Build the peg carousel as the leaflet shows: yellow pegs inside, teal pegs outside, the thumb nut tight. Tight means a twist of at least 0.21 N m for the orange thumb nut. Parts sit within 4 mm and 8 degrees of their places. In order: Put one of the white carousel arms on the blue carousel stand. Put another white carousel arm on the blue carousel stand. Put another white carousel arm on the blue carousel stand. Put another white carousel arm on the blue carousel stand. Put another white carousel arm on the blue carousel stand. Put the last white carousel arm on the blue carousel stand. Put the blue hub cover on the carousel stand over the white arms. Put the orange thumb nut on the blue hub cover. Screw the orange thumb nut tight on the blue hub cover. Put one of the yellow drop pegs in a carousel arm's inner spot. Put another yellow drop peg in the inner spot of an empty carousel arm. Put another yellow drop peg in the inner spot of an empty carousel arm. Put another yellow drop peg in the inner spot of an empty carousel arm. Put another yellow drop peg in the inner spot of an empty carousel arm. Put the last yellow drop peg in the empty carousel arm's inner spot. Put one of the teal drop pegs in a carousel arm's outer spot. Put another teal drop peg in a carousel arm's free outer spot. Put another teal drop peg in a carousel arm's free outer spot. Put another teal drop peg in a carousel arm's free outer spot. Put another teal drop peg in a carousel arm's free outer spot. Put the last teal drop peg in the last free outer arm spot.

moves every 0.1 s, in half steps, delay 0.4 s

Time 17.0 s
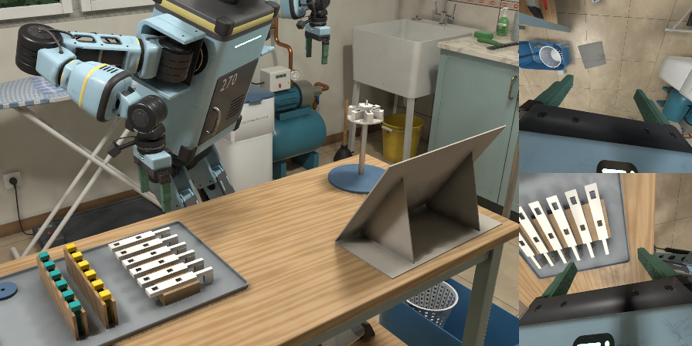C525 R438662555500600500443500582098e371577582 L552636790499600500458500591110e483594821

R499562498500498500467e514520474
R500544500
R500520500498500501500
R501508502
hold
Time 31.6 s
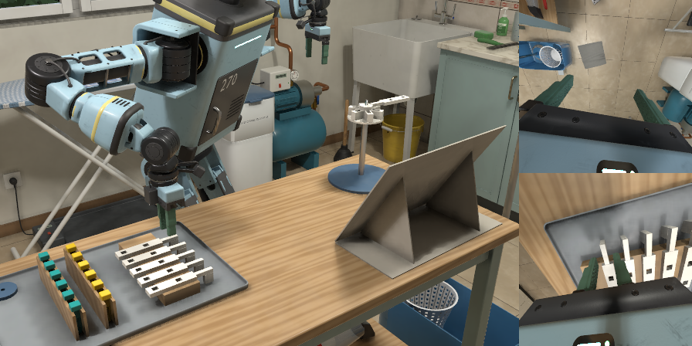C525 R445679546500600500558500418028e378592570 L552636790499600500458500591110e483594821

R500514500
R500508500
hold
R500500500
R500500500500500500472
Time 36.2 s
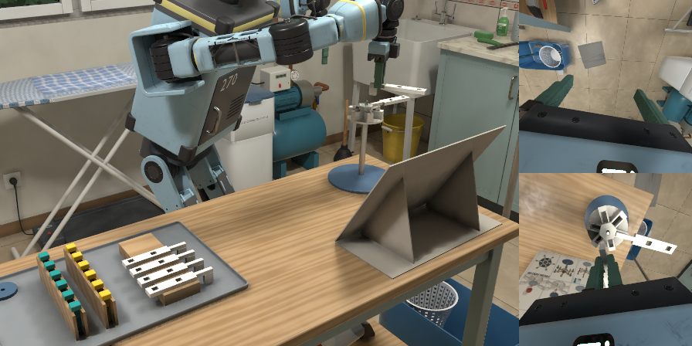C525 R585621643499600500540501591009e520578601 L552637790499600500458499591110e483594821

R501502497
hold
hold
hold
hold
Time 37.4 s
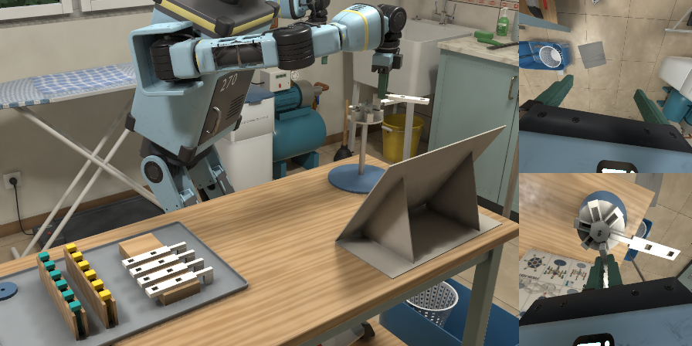C525 R586627643500600500540500592009e521582602 L552636790499600500458500591110e483594821

R500512500
R500508500
hold
hold
hold
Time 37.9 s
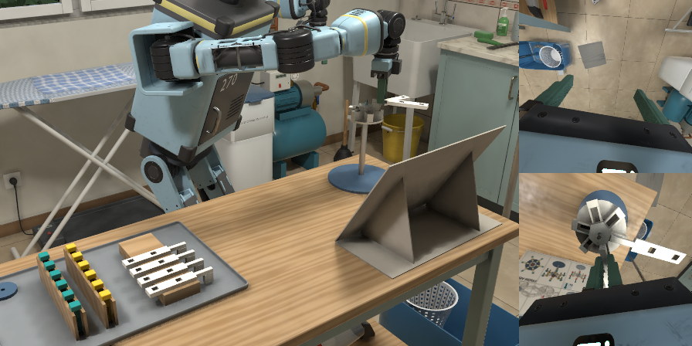C525 R585631643500600500540500592009e521583601 L552636790499600500458499591110e483594821

R500508500
R500516500
R500520500
R500518500
R500512500
R500508500502500499515
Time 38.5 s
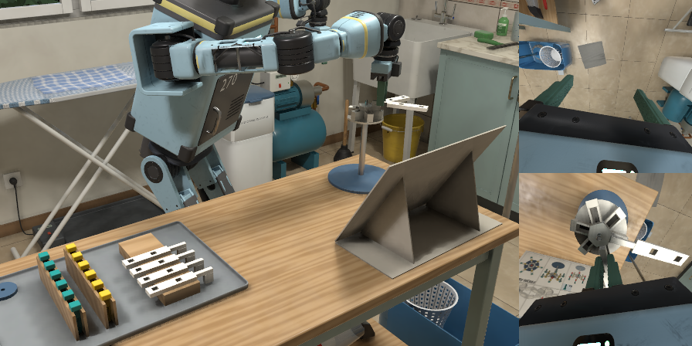C525 R585633643500600500540501592009e521585600 L552637790499600500458499591110e483594821

R500504500500500500510
R500502500500500500500
hold
hold
hold
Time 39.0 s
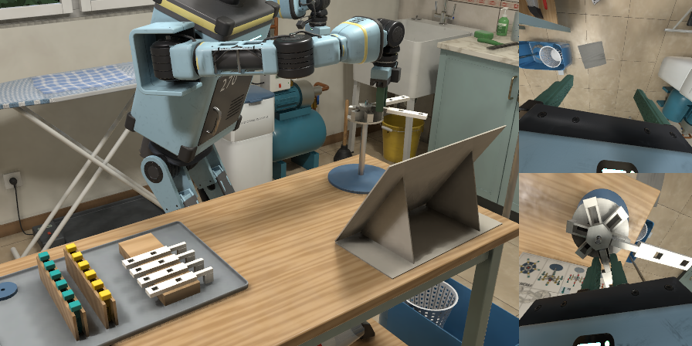C525 R585636643500600500540500592019e521586600 L552636790499600500458499591110e483594821

R497474497500502500500
R490450491500504500500
R464446473500512500500
R435458449500520500504
R413472432500526500500
R402486423500530500500
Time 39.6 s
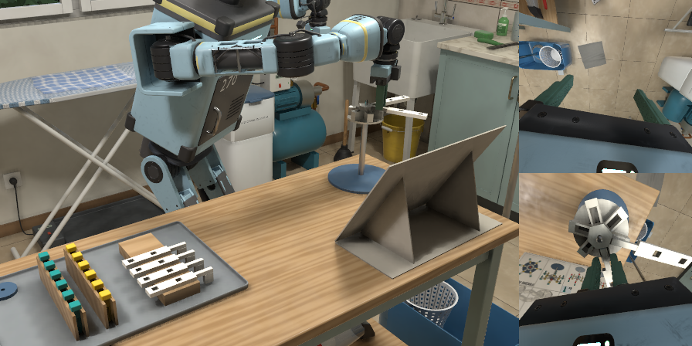C525 R584629641500600500542500591019e520583599 L552637790499600500458500591110e483594821

R400496424501536502500
R399500422501540502500e417496401
R399504422501540502500
R397506423501542502500
R399510422501546502500
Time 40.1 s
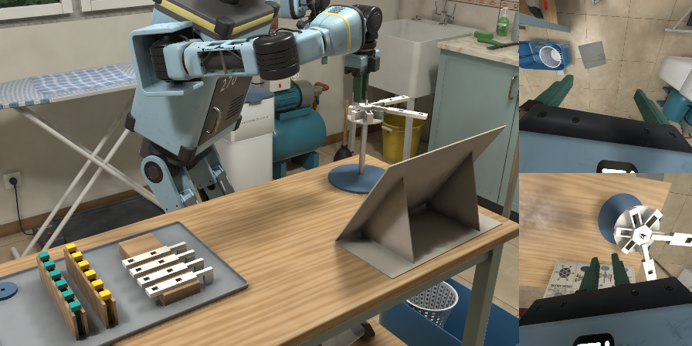C525 R562624624501600500563500578023e505581573 L552636790499600500458500591110e483594821

R400516424501548502500
R400524424501550502500e384514440
R402530423501550502500e380516450
R402536425501550502500e375522461
R403540427501550502505e370526471
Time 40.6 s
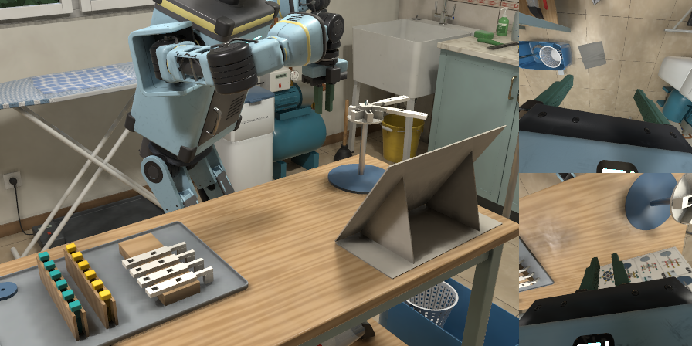C525 R533627602501600500591499543023e479582551 L552637790499600500458500591110e483594821

R405542426501550502500e369524484
R405544426501550502500
R407544427500550500497
R405544428499550503500
R405544426499548503500
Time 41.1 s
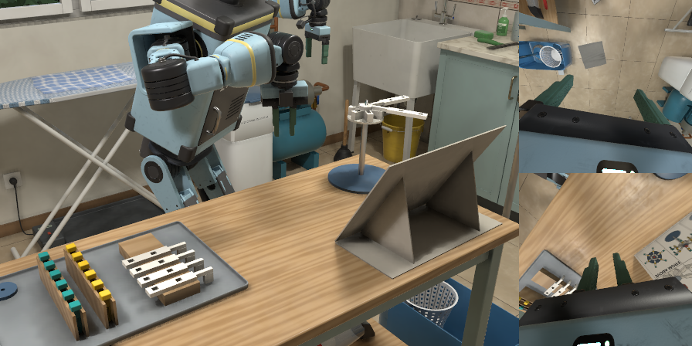C525 R509636584501600500600499501028e444588541 L552637790499600500458500591110e483594821

R407544427500546500500
R405542428500544500500
R405542426498542501500e397508557
R405546428498540501505e407506560
R408550429500538500500e425506557
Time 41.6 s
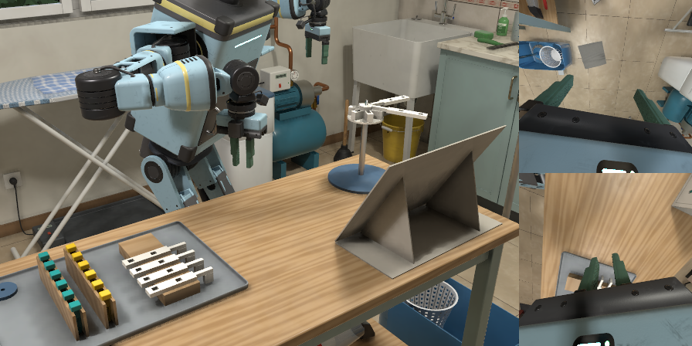C525 R482649562501600501588500453025e408594548 L552636790499600500458500591110e483594821

R411558432500534500500e443498549
R420568440499530503500e460498536
R443572455498524501500e478500521
R464574473500516500500
R484556487500510500500
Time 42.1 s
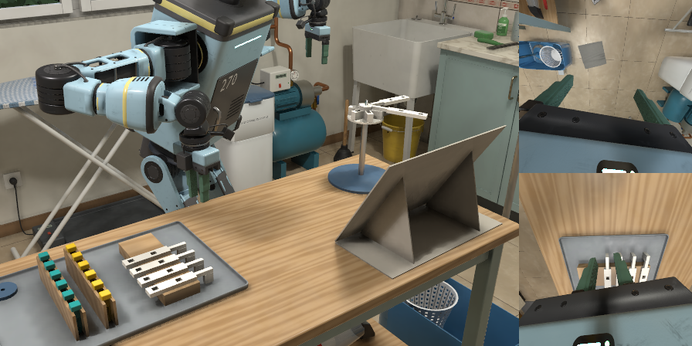C525 R457663543501600501567500425030e385595563 L552636790500600500458500591110e483594821

R496540495498504501503
R500522500
R501508502500500500500
R502500499500500500495
hold
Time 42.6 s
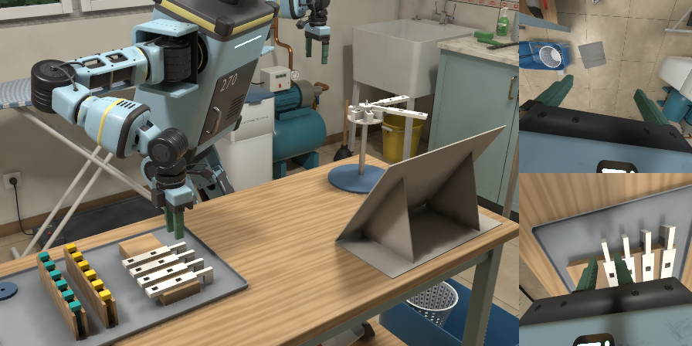C525 R451678538500600500558500418033e383594564 L552636790499600500458500591110e483594821

R500500500
hold
hold
R499508498
R499518496
R499524498
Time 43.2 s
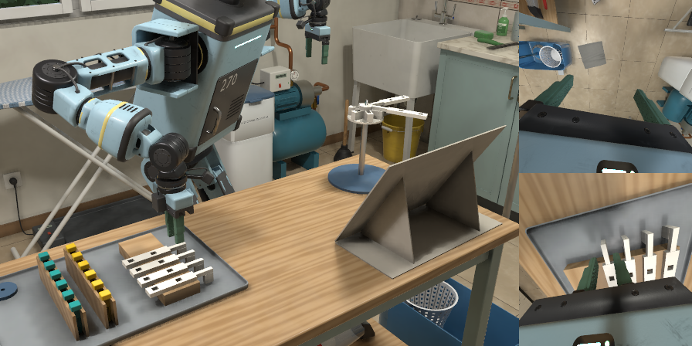C525 R451679538500600500558500418028e384594564 L552636790499600500458499591110e483594821

R499524498
R500520500
R500514500
R500508500
hold
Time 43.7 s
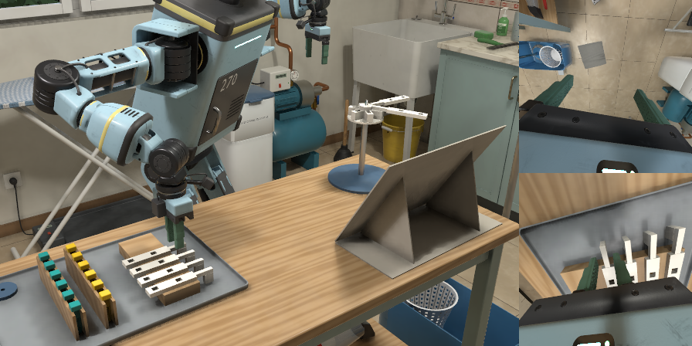C525 R451684537500600500558500418028e385594562 L552636790499600500458499591110e483594821

hold
R500500500500500500472
hold
hold
hold
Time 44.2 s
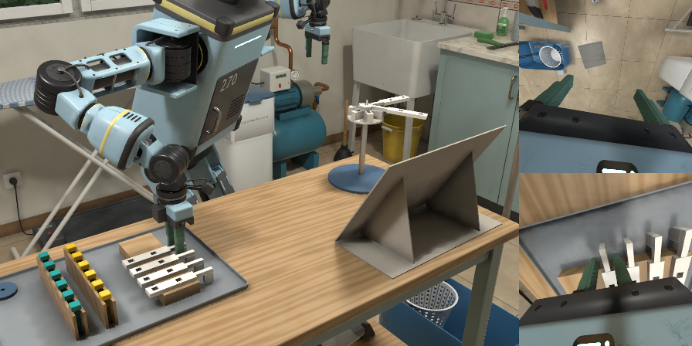C525 R451685538500600500558500418028e386594562 L552636790499600500458499591110e483594821

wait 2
R500476500e487504511
R503448501500502500500e479504518
R507420508500506500500e476500522
R518406519500512500500e488496513
R540408539502520499500e500502500
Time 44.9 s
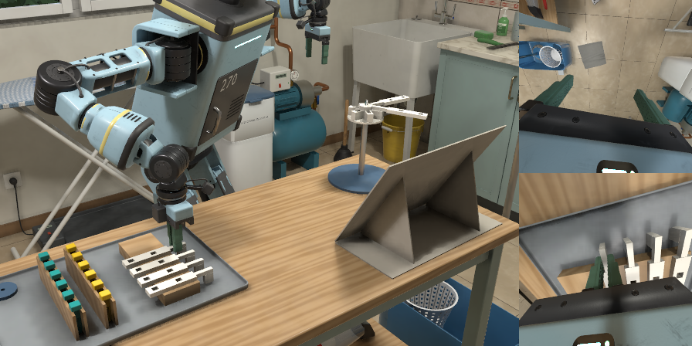C525 R451684538500600500558500418009e385595562 L552637790499600500458499591110e483594821

R561416556502528499500
R574430569500532500500
R581440575500534500500
R582446579503536501500
R583448580504538499500
